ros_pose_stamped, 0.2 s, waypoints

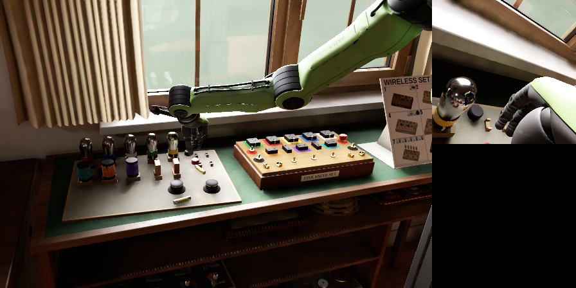R 373 -621 70, -6 -4 -100, -60 -80 7, 32, tips 15 23 124, 24 70 125, 6 70 125, -10 40 66. Base. Camera 652 377 569, -30 -85 -43, -95 32 3
pose: {position: {x: 0.3727, y: -0.6215, z: 0.0701}, orientation: {x: 0.948, y: -0.316, z: -0.023, w: 0.027}}
gripper: {position: 0.0320}
thumb: {thumb_x: 0.0153, thumb_y: 0.0231, thumb_z: 0.1243}
index: {index_x: 0.0241, index_y: 0.0700, index_z: 0.1253}
middle: {middle_x: 0.0060, middle_y: 0.0704, middle_z: 0.1254}
ring: {ring_x: -0.0098, ring_y: 0.0403, ring_z: 0.0661}
base: {forward: 0.0000, left: 0.0000, turn_left: 0.000}

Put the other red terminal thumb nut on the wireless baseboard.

pose: {position: {x: 0.3708, y: -0.6244, z: 0.0661}, orientation: {x: 0.948, y: -0.316, z: -0.022, w: 0.028}}
gripper: {position: 0.0317}
thumb: {thumb_x: 0.0151, thumb_y: 0.0230, thumb_z: 0.1243}
index: {index_x: 0.0241, index_y: 0.0697, index_z: 0.1252}
middle: {middle_x: 0.0060, middle_y: 0.0710, middle_z: 0.1254}
ring: {ring_x: -0.0099, ring_y: 0.0398, ring_z: 0.0653}
base: {forward: 0.0001, left: 0.0000, turn_left: 0.000}
